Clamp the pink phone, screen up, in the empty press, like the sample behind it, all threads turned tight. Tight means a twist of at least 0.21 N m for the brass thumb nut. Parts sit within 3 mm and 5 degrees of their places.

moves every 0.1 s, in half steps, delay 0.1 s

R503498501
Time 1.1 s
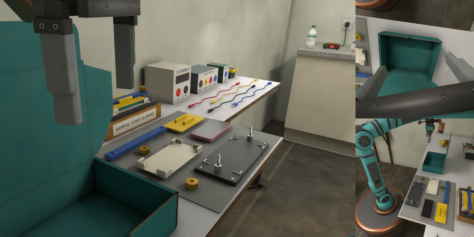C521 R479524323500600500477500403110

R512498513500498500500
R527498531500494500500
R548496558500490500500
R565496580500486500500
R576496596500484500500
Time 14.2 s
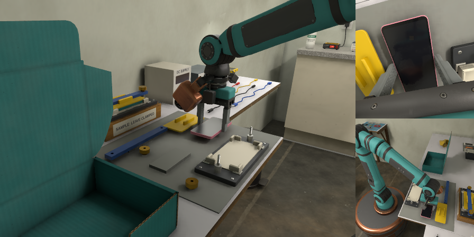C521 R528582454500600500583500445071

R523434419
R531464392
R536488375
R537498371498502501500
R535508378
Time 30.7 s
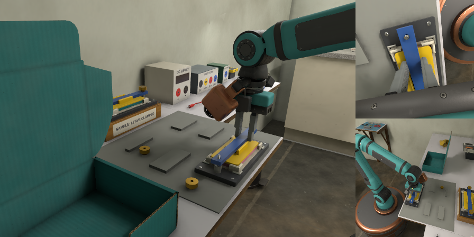C521 R545581425500600500583500444024

hold
hold
hold
R502498499500500500513
hold
hold
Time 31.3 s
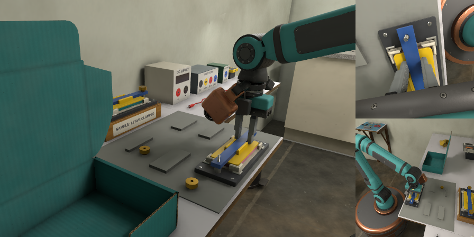C521 R545582425500600500583500444037

hold
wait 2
R501478497500498500512
R498458494500496500500
R485444478500480500500
R468448460500462500500
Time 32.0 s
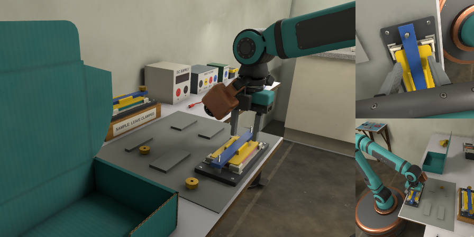C521 R544577424500600500585500447049

R455466443500444500500
R446484435500436500500
R444496429500432500500
R444500427498432501500
R444498427498432501500
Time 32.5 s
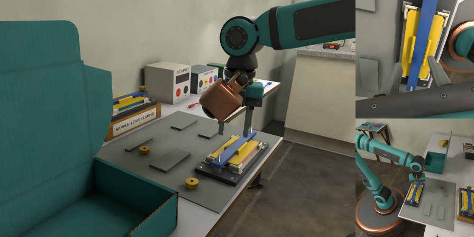C521 R532573410500600501600500492049

R442498428498432501500
R442500428498432501500
R442500428498432501500
R444500427498432501500
R444500427498432501500
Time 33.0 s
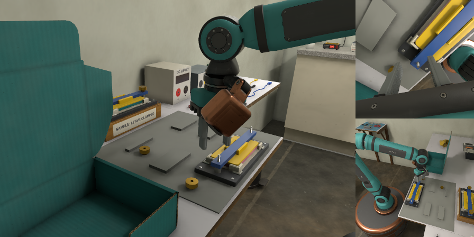C521 R519573394500600501590499544049

R445510431498434501500
R449522436498440501500
R465536454498456501500
R482542474498476501500
R495530491499490503500
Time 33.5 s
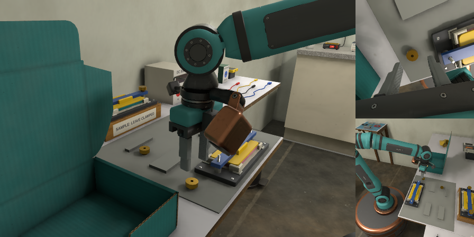C521 R509578382501600500565500576049

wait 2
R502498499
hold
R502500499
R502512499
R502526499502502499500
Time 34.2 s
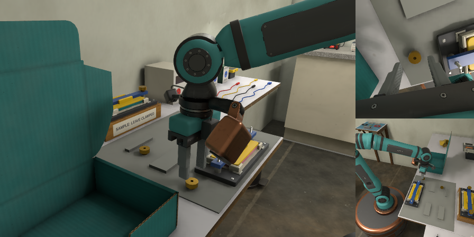C521 R509580382500600500564500577049

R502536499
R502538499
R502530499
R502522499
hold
